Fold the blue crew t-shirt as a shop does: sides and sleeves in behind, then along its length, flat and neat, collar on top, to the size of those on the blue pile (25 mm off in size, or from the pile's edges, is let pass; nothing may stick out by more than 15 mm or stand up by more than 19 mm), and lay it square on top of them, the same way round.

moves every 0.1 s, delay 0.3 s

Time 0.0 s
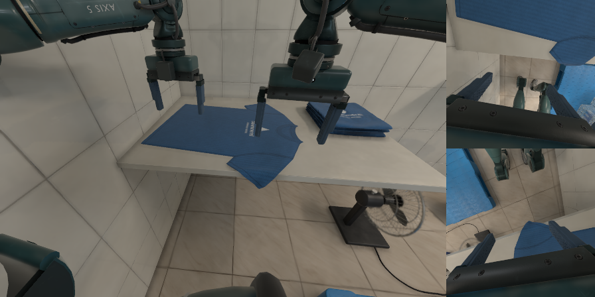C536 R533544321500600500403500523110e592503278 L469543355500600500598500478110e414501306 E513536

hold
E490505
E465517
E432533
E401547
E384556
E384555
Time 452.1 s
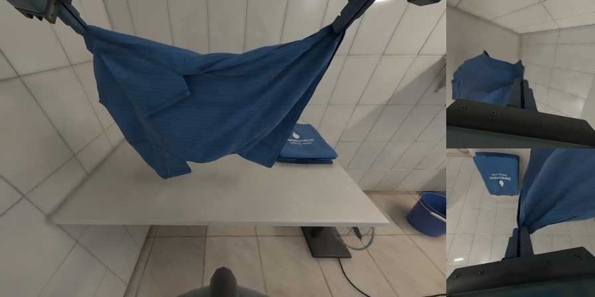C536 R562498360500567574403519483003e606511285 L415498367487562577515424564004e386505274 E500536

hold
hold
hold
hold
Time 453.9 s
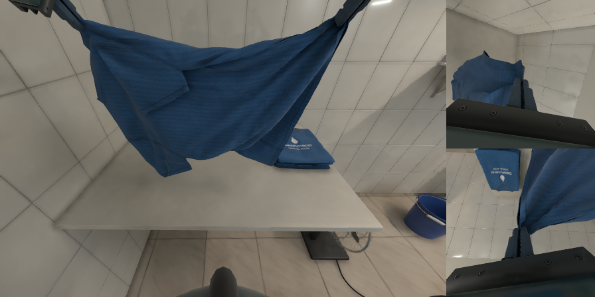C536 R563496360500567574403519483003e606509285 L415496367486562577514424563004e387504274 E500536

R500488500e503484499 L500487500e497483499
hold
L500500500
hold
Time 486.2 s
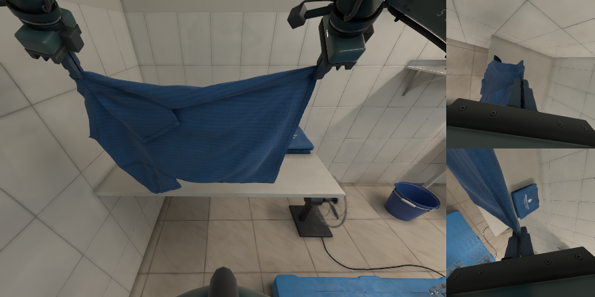C536 R560523360518576562504436577004e605519291 L402523365472583548504451587004e387509278 E500536

L499502500499500500500
hold
hold
hold
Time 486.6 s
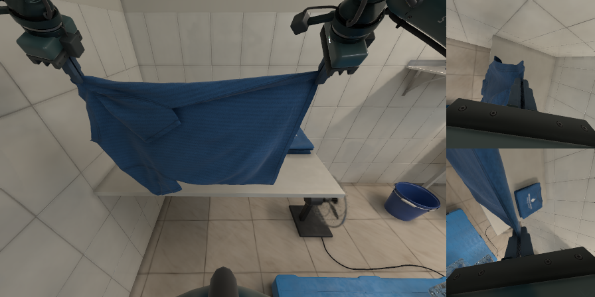C536 R561526359518578560503439579004e605520291 L402526365473584547505453588004e386510278 E500536

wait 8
R501501500499500500500 L500503500
L500506500499500500500
R500502500498500500500 L499510500
R500503500497500500500 L499513499498500500500
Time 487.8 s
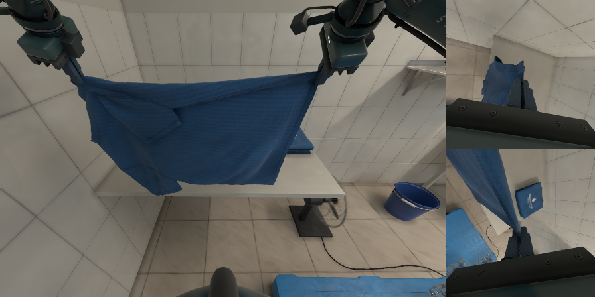C536 R561526359518578560503439579004e605520291 L402526365473584546504453588004e386510278 E500536

R501503501497500500500 L499515499497500500500
R501503501497500500500e500496498 L499515500
R501503501497500500500e500493497 L500516500498499499500
R501502500497500500500e499494498 L500517500497499499500
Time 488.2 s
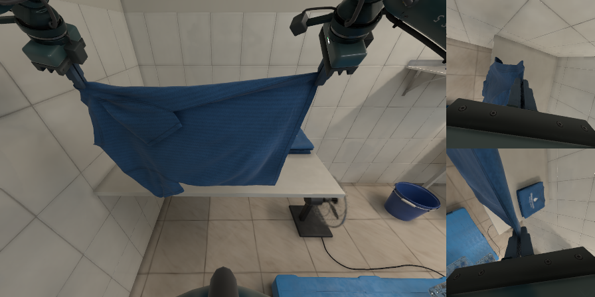C536 R561527360518580557504441581004e604520291 L401531365473585544505455589004e385512279 E500536

R501503500496500501500e499497499 L499517500497500500500
R501503501496500501500 L499516500497500500500
R501502501497500500500 L500514499
R501502501 L500513499498500500500
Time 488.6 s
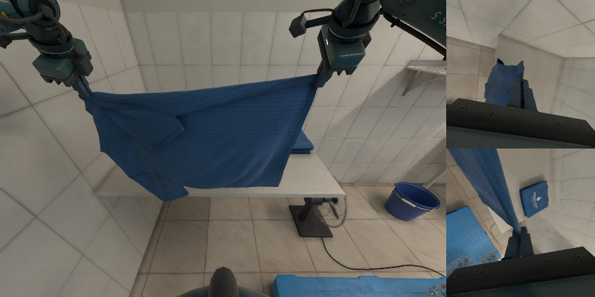C536 R562528360518583553504445584004e604517291 L401538365473587541503458591004e385515279 E500536

R501502500498499500500 L499511500498500500500
R501502500498500500500 L499508500
L500504500499500500500
hold
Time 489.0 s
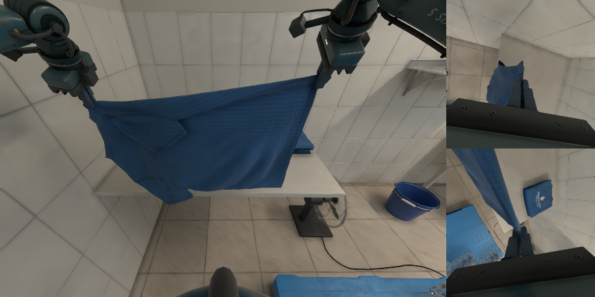C536 R562529360517585550504449586004e603517291 L401544365474589538504462592004e384517280 E500536

hold
hold
L499501500
R500505500e500506500 L499505500e499504499
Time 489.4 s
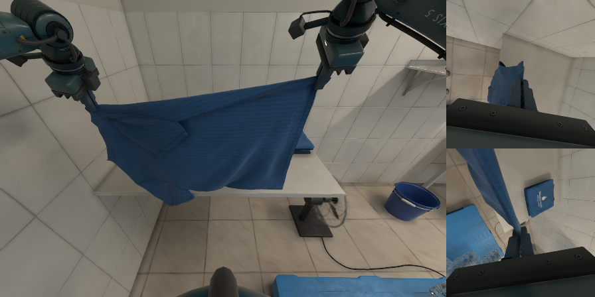C536 R562529360517586549504450586004e603517291 L401545365474589537504462593004e384517280 E500536

R501513500e500514500 L500513499e500512499
R501520500e500520500 L500520500e500520499
R500525500e501523500 L499525500e499523500
R500524500e501522500 L499524500e499522499
R500523500e501522500 L500524500e499522499
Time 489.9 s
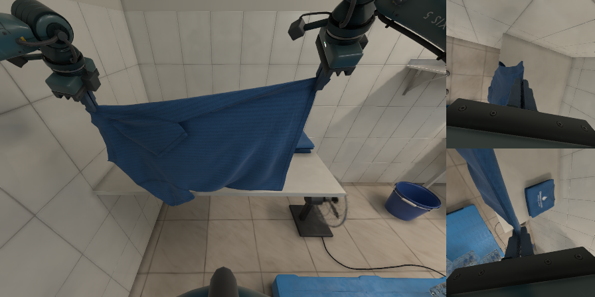C536 R562530360517585549504450586004e603519291 L401546365474589537504462593004e384518280 E500536

R500521499e500520500 L500521500e500520500
R500520500e500520500 L500519500e500519500
R500518500e500519500 L500517500e500519500
R500517500e499518500 L500517500e500519500
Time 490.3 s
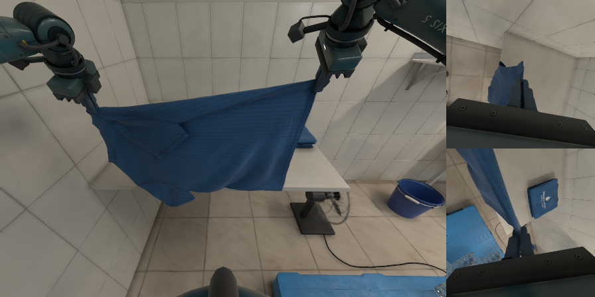C536 R562531360517585549504450586004e604519291 L401547365474589537504462593004e383519279 E500536

R500516499e499517500 L499516500e501518500
R501511499e498515500 L499511500e501515500
R501504500 L500504500
hold
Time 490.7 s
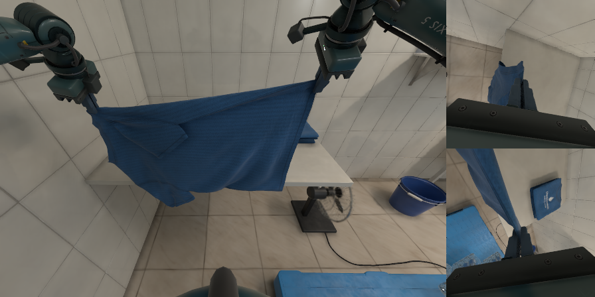C536 R562531360517585549504450586004e604519291 L401547365474589537504462593004e384519280 E500536

hold
hold
hold
hold
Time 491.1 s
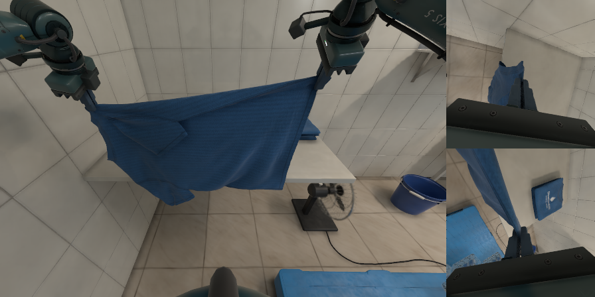C536 R562529360517585549504450586004e603518292 L401545365474589537504462593004e384517280 E500536

hold
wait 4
R500505500499499500500 L499503500
R500510500498499500500 L499507500
R501515501497500500500 L499510501499500500500
